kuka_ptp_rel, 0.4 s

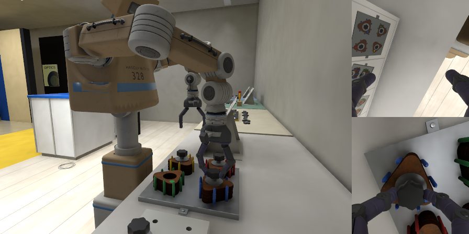R joints 91 25 -110 82 -71 3 -13, 433 -243 90, 0 0 -100, -94 33 0, 32, tips 0 -24 145, 0 25 146. L joints 106 21 -118 130 -64 -2 -142, 277 184 136, 0 0 -100, -92 -40 0, 102, tips 0 60 146, 0 -59 147. Torso joints 613. Base. Camera 484 -810 352, -28 94 -17, 96 29 0

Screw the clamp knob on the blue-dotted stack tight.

R: PTP_REL {A1 -0.46, A2 0.05, A3 0.71, A4 -0.20, A5 -0.38, A6 -0.47, A7 47.58}
R: GRIP(16.8)
L: PTP_REL {A1 -0.20, A2 -0.01, A3 -0.11, A4 -0.23, A5 0.06, A6 -0.13, A7 -0.23}
SET_torso({t1 1.1})
